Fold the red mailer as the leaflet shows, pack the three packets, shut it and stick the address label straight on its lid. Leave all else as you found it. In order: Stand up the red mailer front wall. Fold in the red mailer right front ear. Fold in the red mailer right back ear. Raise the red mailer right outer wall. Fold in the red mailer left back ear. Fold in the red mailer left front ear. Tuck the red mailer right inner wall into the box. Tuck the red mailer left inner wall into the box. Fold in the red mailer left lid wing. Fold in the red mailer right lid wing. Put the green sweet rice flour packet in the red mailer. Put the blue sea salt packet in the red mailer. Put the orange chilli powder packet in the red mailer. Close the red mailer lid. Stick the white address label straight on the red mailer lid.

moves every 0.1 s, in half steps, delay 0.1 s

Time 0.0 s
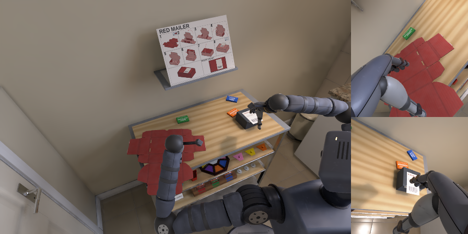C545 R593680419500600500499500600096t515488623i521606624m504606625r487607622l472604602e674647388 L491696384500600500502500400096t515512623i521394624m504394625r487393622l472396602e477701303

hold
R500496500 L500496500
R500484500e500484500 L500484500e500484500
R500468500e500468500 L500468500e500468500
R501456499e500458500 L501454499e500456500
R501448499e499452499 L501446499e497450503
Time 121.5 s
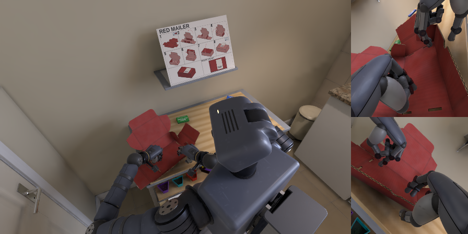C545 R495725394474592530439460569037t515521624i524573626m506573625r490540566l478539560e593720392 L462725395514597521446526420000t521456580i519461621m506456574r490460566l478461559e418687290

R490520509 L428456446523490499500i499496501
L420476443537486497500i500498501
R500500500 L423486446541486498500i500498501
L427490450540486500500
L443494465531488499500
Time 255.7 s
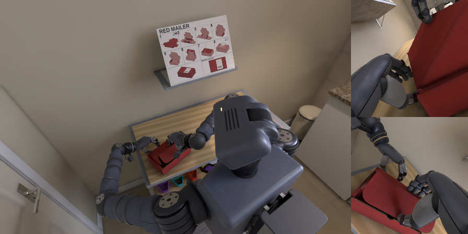C545 R484702393481596519435473571055t515512624i521581625m504581625r487582622l472584609e563658428 L454726412552584514435550443034t515477624i521429625m504429625r487428622l472426609e420686318

R494520505518500514500i501499500
R488516511t500502500
R485514516500500500500
R485512519495500497500i500500501
R485512519491500492500
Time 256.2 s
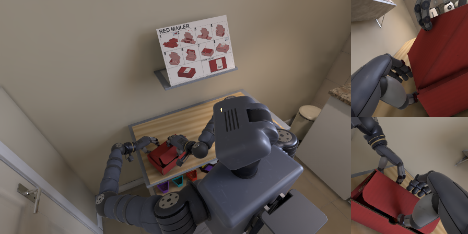C545 R482706396474592528437462567055t515511624i522581625m504581625r487582622l472584609e561661428 L454726412552584514435550443034t515477624i521429625m504429625r487428622l472426609e420686317

R485514516492502491500
R491516511t501503500i499499500
R497518503500500500500t501504500
R503518497504500504500
R504516496505500506500t501505500
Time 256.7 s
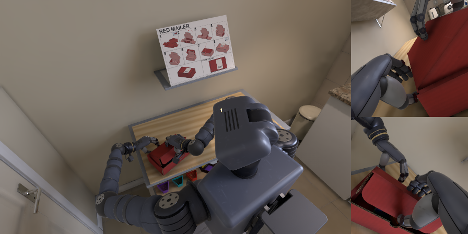C545 R480709398478594524436467569056t515510624i521582626m504582625r487582622l472584609e562662428 L454726412552584514435550443034t515477624i521429625m504429625r487428622l472426609e420686317

R504516496501500501500i500498500r500494500l500495500
R504514496496500496500t500509500i500495500m500497500e500498500
R507512493495500494500
R509508489496500496500r500499500
R514510485489500491500t500505499r500499500
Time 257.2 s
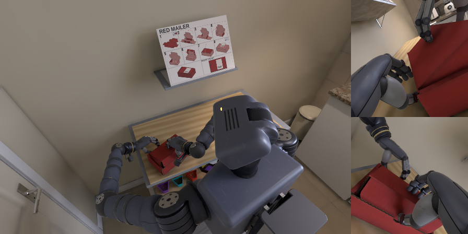C545 R482712396477594525436467569053t515514625i521581626m504583625r487577622l472579609e562663427 L454727412552584514435550442034t515477624i521429625m504429625r487428622l472426609e420686318

R515510484481500485500
R515512484477500480500t500495500i500501500m500499500r500505500l500505500
R512514487479500479500m500499500r500505500
R507516493479500479500i500503500e501494501
R504518496479500479500i500501500
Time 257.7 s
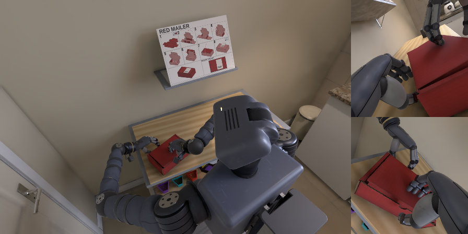C545 R486716392492599509433488573053t515513624i521581626m504583625r487581622l472583609e563664427 L454726412552584514435550443034t515477624i521429625m504429625r487428622l472426609e420686318

R501516499485500486500m500497500
R501516499
hold
hold
Ri500499500m500497500
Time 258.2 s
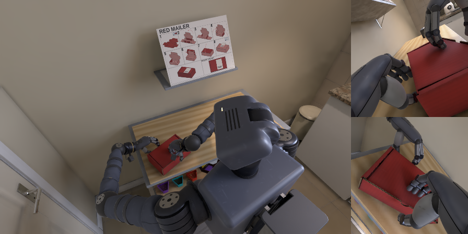C545 R486717392498600501432498574054t515512624i521582625m504582625r487582622l472584609e564664428 L454726412552584514435550443034t515477624i521429625m504429625r487428622l472426609e420686318

hold
Rm500497500
Ri501499500
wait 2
Rm500497501
L500500503
Ri501499501
hold
Rm500496501
hold
R503508497 L496498504
R503494497 L491496508
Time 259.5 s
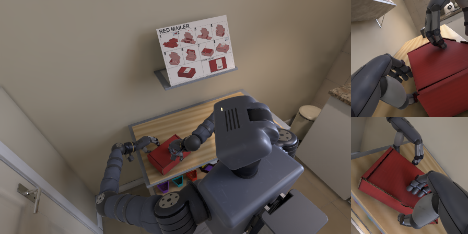C545 R486717392498600502432497574054t515512624i521581626m504582625r487582622l472584609e564664428 L454726412552584514435550443034t515477624i521429625m504429625r487428622l472426609e421686318

R511472504 L489496512
R523448514m500499500 L489496512
R540436524i499501500m500503500e544456517 L494494508
R549430529e556448518
R552428532
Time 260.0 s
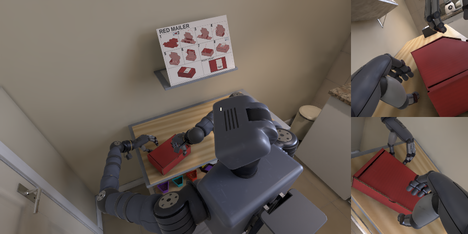C545 R492706395500600500432500573053t515512624i521581626m504580626r487582622l472584609e569658430 L452725415552584514435550443034t515477624i521429625m504429625r487428622l472426609e421685320

R552428532 L500502500500498500500
R540444524
R519472510
R504494502
hold
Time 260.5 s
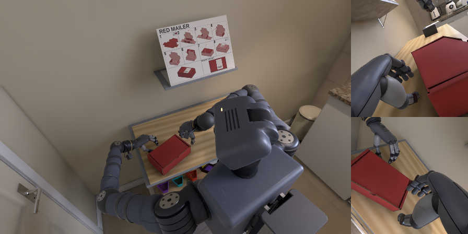C545 R502693401500600500432500573054t515512624i521581626m504581626r487582622l472584609e583649432 L452725415552584514436550442034t515477624i521429625m504429625r487428622l472426609e421685320

hold
hold
hold
R503500500 L501500499
L501500499
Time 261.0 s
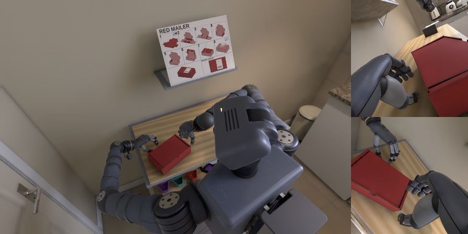C545 R502693401500600500432500573054t515512624i521581626m504581626r487582622l472584609e583649432 L452725415552584514436550442034t515477624i521429625m504429625r487428622l472426609e421685320

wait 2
Rt500499500i500501500m500500499
Rt500494501i499507501m500489495r500494498l500499500
Rt500486501i497516500m501473481r501477489l503483498
Rt500480499i495520498m502467463r502460466l506461484
Rt500482498i495516497m502476460r502468452l506459463
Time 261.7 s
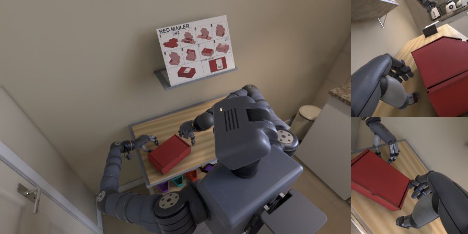C545 R502693401500600500432500573060t515502625i519594626m505560612r488564614l474571608e583649432 L452725415552584514436550442034t515477624i521429625m504429625r487428622l472426609e421685320

Ri497508498m501490474l504476458
Rl501494472
Rm500500494
Rr500500498l501500497
Rt500510501i500492501r500501496l500501496 L480494486
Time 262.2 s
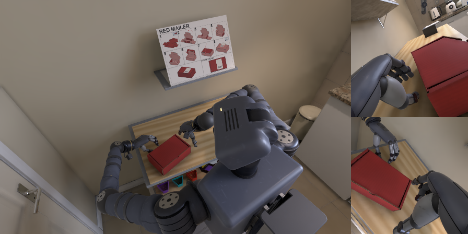C545 R502693401500600500432500573071t515488623i515605624m506543576r490540570l479538563e583649432 L452725415552584514436550442034t515477624i521429625m504429625r487428622l472426609e421685320

Rt500517501i500488501 L446488463500502500500
Rt500516501i500488501r500500498 L427474447e477476465
Rt500513500i500493499 L428458446e473468460
Rt500514500i500491499 L443444451e474468459
Rt500514500i500490500 L459442454e477470459
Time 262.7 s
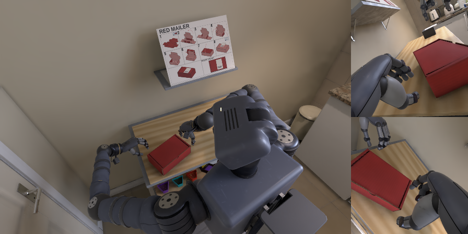C545 R502693401500600500432500573043t515508624i515589626m506544575r490540566l479539560e583649432 L437719404552584514435550443034t515477624i521429625m504429625r487428622l472426609e417681313

Rt500512500i500488500 L488446462495500512500
Rt500509500i500488500 L524456476487494533500
Rt500508500i500488500 L559468485479492548500
Rt500508500i500488500 L581474492475490554500
Rt501507498i501490498m500500499r500500499l500500499 L594478497475490557500
